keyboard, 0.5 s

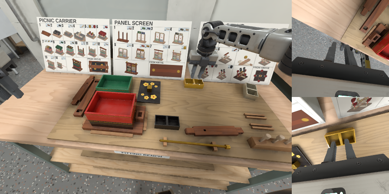R 253 367 507, 0 100 0, 99 0 -11, 24. L -395 252 255, 1 100 -1, 98 0 18, 24. Base. Head -10 46. Camera 446, 0 72 69, 100 0 0

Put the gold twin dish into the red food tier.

R> d1 f39 s1
